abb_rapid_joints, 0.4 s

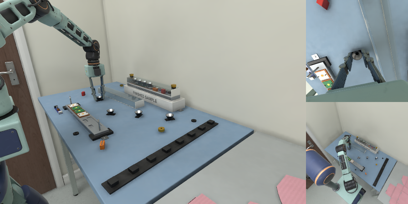R joints -55 63 -23 64 25 58 -56, 500 433 29, 0 0 -100, 100 -8 0, 34. Torso joints 409. Base. Camera 97 -579 355, 59 73 -34, 77 -64 -4
MoveAbsJ [-54.7,63.0,-23.5,63.8,24.7,57.6,-55.6], vmax, fine, tool0;
g_MoveTo 33.6;
Set_torso [409.2];
Set_base [0.0,0.0,0.0];

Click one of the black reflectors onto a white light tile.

MoveAbsJ [-55.5,60.1,-23.7,66.1,24.0,58.2,-55.4], vmax, fine, tool0;
g_MoveTo 24.3;
